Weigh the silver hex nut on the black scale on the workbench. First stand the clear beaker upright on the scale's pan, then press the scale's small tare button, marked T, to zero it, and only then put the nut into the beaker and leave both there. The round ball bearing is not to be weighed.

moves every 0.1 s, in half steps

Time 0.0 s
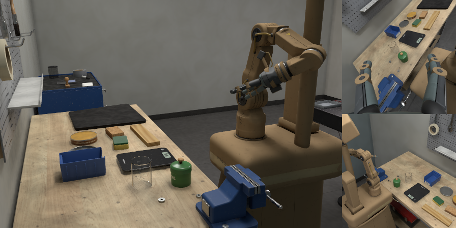C517 R550560508419550532550528582106t500437622i510562623m490562623e574518537

R497500503
R495498504499500496500
R493492503498498491500
R488486507497498484500
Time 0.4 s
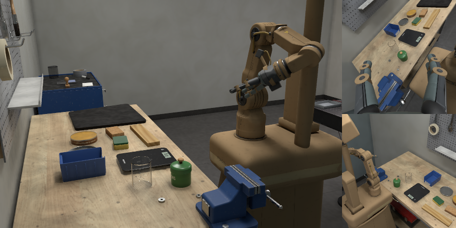C517 R550559508422554531550526582106t500437622i510562623m490562623e574518539

R484482513494496477500
R480478516493494472500
R478476518494494467500
R475478517492494465500
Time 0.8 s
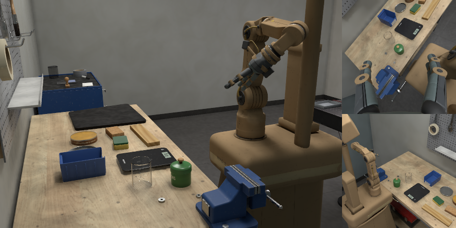C517 R546554511436572525552518583106t500437622i510562623m490562623e569516548

R472482520492492468500
R469486522491490469500
R469490522489490470500
R468494521489490473500
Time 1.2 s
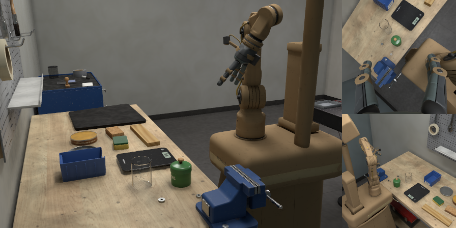C517 R541552516454587515550512586106t500437622i510562623m490562623e569517558

R467500519490488478500
R465506518488488482500
R464512516489488486500
R461518516488488489500
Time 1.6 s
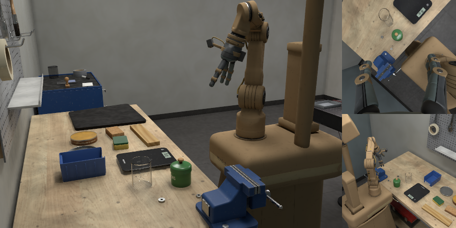C517 R534553519466594503544514589106t500437622i510562623m490562623e574518562

R459524513488488492500
R456532512489488496500
R453538512489488499500
R450544515490488500500
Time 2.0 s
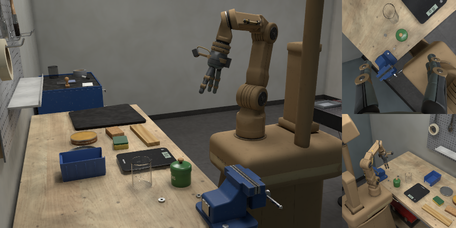C517 R524561521469595491536520591106t500437622i510562623m490562623e580518561

R447550514491488505500
R446558513491490508500
R443564512490490510500
R443568512492488512500
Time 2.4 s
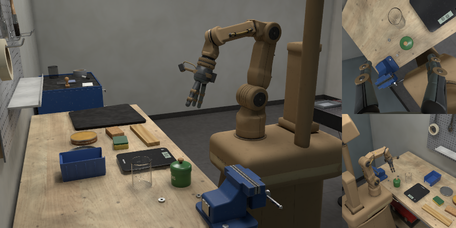C517 R512573523465592481527529592106t500437622i510563623m490563623e581518556

R445570511494488515500
R447572507495490517500
R450572505498492517500
R453570502501494520500
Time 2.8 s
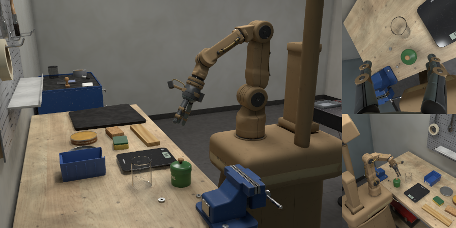C517 R500588524456586476516534592106t500437622i510563623m490563623e573516551

R456568500503494520500
R458564498508498519500
R459558494512502521500
R463552483515502522500
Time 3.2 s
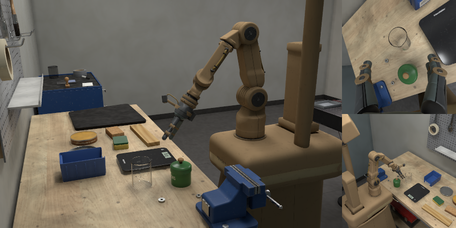C517 R491601522443580481510530595106t500437622i510563623m490563623e560517547

R472550481522504518500
R481544482529508517500
R487536480529510517500
R491526479525508516500
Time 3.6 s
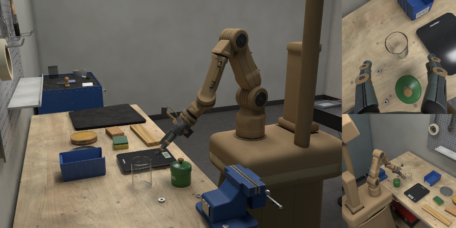C517 R486609518432573500513512598106t500437622i510563623m490563623e548522536

R492518481523508512500
R494512487518506509500
R497508490511504507500
R498504494507502505500
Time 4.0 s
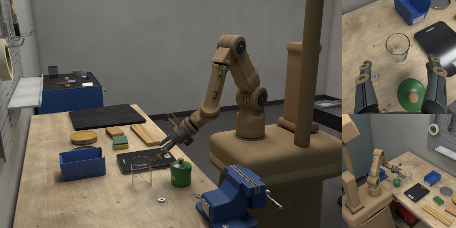C517 R485612516427567512517501599106t500437622i510563623m490563623e545526528

hold
hold
R498502501500500500500
hold
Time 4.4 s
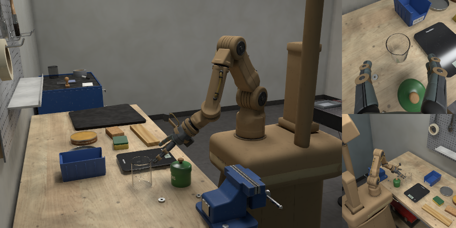C517 R485612515427567513517500599106t500437622i510563623m490563623e545527526

R496502501t500503500i500497500m500497500
R485512504t500509500i500491500m500491500
R474524506t500508502i500496501m500496501
R462534507500502500500t500518504i500487503m500487503
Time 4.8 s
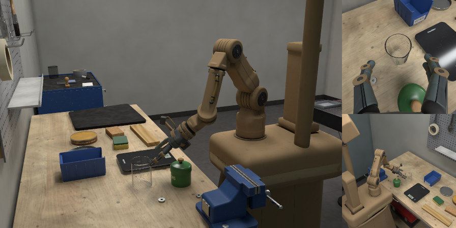C517 R481615516427567513517500598098t500444623i510556624m490556624e542529525

R455540511t500501499i500498499m500498499
R452540510t500499498
R456538509t500495497i500501498m500501498
R463532509t500508501i500494501m500494501
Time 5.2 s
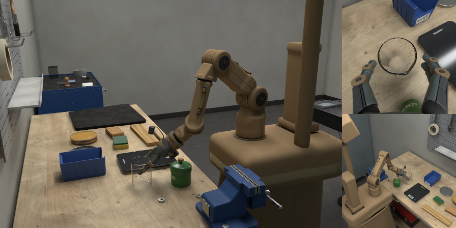C517 R472624518427567514518500598092t500446623i510552623m490552623e533537524

R474524506500500500500t500525501i500481502m500481502
R487512503t500499500i500501500m500501500
Rt500492498
Rt500485498m500511498
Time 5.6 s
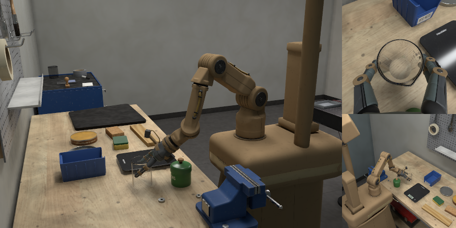C517 R469626518427567514518500598085t500450623i510549624m490549624e530541524

Rt500493498m500505498
Rt500498499i500502499m500502499
hold
R497500503
hold
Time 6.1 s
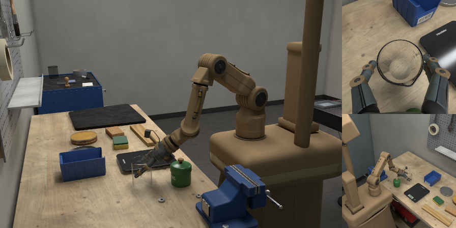C517 R469626518427567514518500598091t500447622i510552623m490552623e530541524

hold
Rt500501500i500499500m500499500
Rt500508500i500494500m500493500
Rt500513500i500488500m500488500
Rt500511500i500488500m500488500
Rt500507500i500488500m500489500
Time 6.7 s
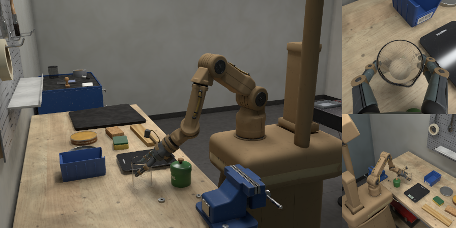C517 R469626518427567514518500598071t500457622i510543623m490543623e530541524

Rt500504500i500495500m500495500
Rt500504500i500495500m500501500
Rt500496500i500498500m500498500
Rt500501501i500494500m500493500
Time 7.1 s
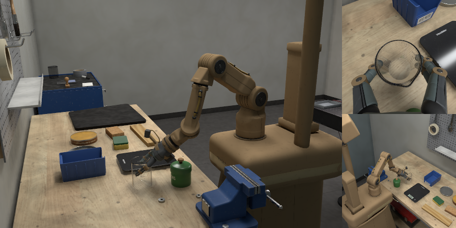C517 R469626518427567514518500598066t500459622i510539623m490540623e530541524

Rt500507501i500490500m500489500
Rm500490500
Rt500514499i500487499m500487499
hold
Rt500514499
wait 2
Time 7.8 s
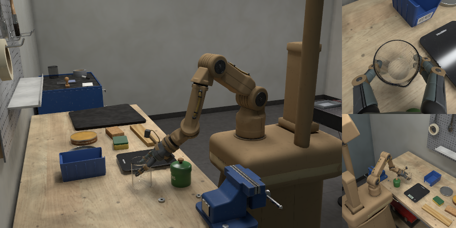C517 R469626518427567514518500598063t500458623i510535623m490536623e530541524

R500492503
R500478503
R498458501
R498442504
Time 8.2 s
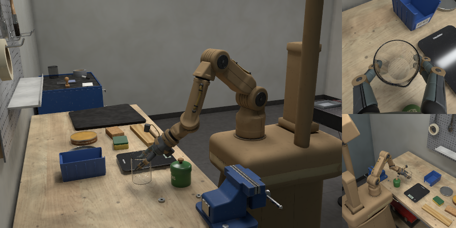C517 R469620518427567514518500598063t500458623i510535623m490536623e532537525

R496440524500506500500
R494450553500514500500
R493468577500522500500
R492484592500526500500
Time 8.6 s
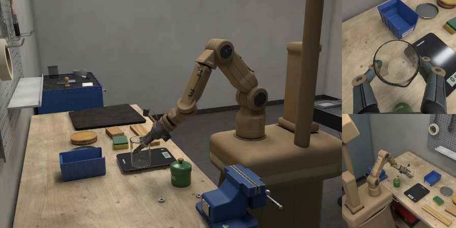C517 R468610531429567522530500596063t500458623i510535623m490536623e536530532

R491494597501526502500
R491500600501526502500
R491504600500526500500
R491506597502526499500
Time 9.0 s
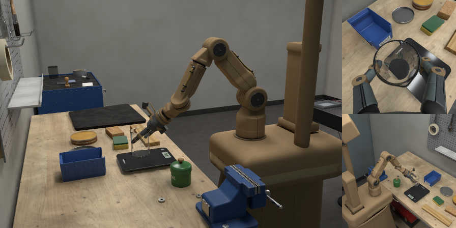C517 R466610553434567535547500588063t500458623i510535623m490536623e534529540

R492516583502522499500
R493528565501516502500
R497536541501510502500
R498540517
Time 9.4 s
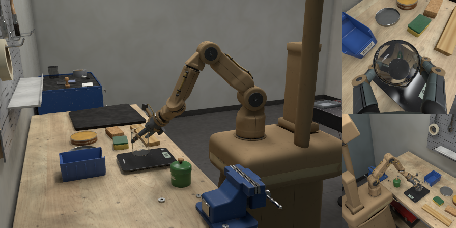C517 R465616565438567541556500583063t500458623i510535623m490536623e529533545

R500534503
R500522500
R498514501
R498512501
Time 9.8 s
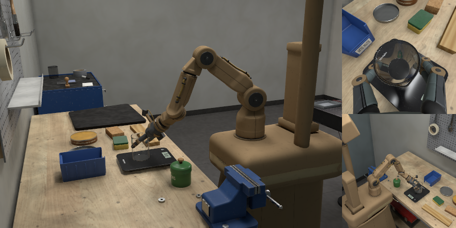C517 R465621565438566542556500583063t500458623i510535623m490536623e525536544

R501510502
hold
hold
Rt500513500
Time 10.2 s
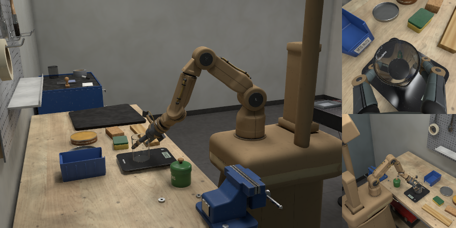C517 R465622565438567542556500583063t500458623i510535623m490536623e525537544

Rt500510501i500491500m500491500
Rt500502502i500501502m500500502
Rt500490502i500513502m500514502
Rt500483501i500525500m500524500
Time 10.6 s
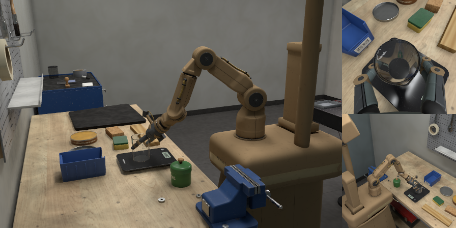C517 R465622565438567542556500583074t500453625i510542626m490542625e525537544

R497502503t500481498i500521499m500521499
Rt500489498
Rt500493498i500508498m500507498
Rt500496499
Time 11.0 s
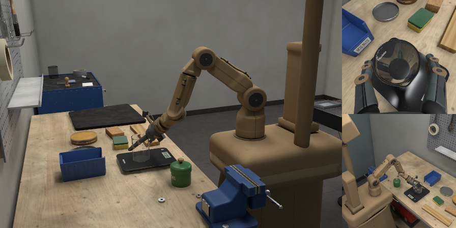C517 R465622565438567542556500583106t500437623i510561624m490560624e525537544

Rt500499499i500502499m500502499
R505498496t500506500i500494500m500495500
R517496489t500512500i500488500m500488500
R532494479t500511500i500489500m500489500
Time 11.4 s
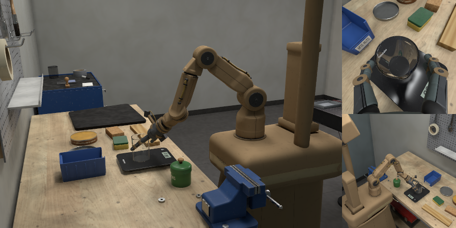C517 R468621563438566542556500583094t500445623i510554624m490553624e526536543

R546492471t500510499i500490499m500490499
R556492473t500507499i500490498m500490497
R563494485499504498500t500506500i500491497m500494499
R563500511500512497500t500505499i500495498m500494497
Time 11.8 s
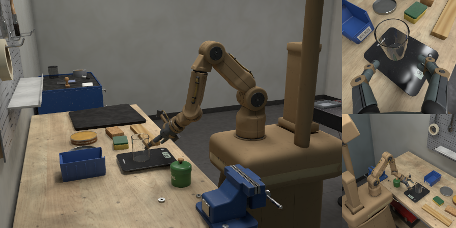C517 R481620558439567543557500582074t500453622i510542622m490543622e531532539

R555506540500520497500t500505498m500498500
R546512560499522496500t500499501i500496499m500495499
R539514571501522494500t500498500i500499499m500499499
R530516576502524496500t500502499i500501500m500500499
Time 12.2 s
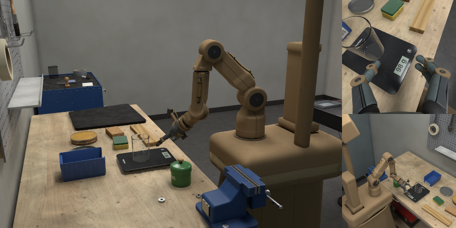C517 R491622572448568552569498572070t500454622i510539621m490539621e531531543

R520516579502524496500t500507501i500497500m500497500
R513520577502522496500t500504498i500501500m500501500
R508524571500520497500
R505528555500520497500
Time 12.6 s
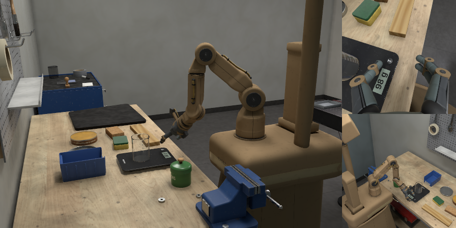C517 R494627587458569559580497560066t500459620i510539621m490539621e527534552

R503532536500518497500
R499530518502512499500
R498524507502508499500
R498516501502506499500
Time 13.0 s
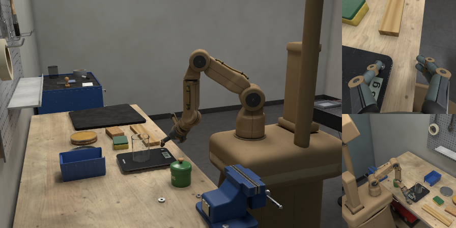C517 R494633591464569563585495553066t500459620i510540621m490540620e522540555

R500510500
hold
R498502501
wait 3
R498502501
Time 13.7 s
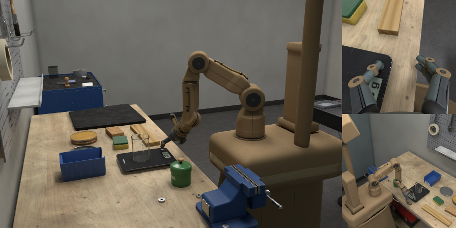C517 R494634591465569564585495553066t500459620i510540621m490540620e521542554

R500506500
R500508500
R500506500
R498506501
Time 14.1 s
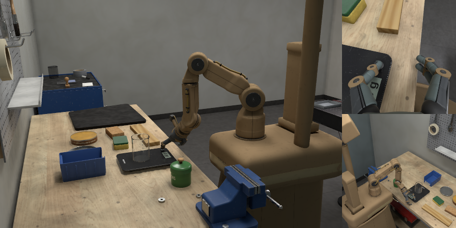C517 R494635591465569564585495553066t500459620i510540621m490540620e520543554

R498508501
R498508501
R498508501
R498500501500500500500t500499500
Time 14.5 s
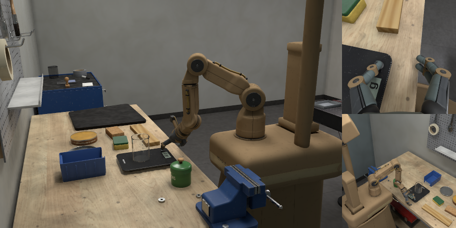C517 R494636591464568563585496552066t500459620i510540621m490540620e520544554

R498500501
R498502501500500497500
hold
hold
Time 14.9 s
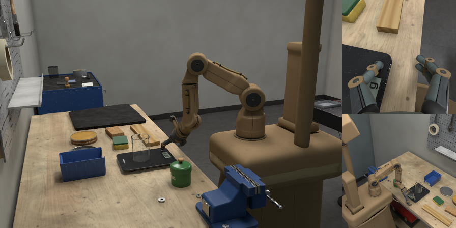C517 R494635591465569563585495552067t500459620i510540621m490540620e520544554

hold
R498488501498504501500t500501498i500499498m500499498
R498472501499508506500t500505494i500493492m500493492
R498456501499514511500t500512489i500488489m500488489
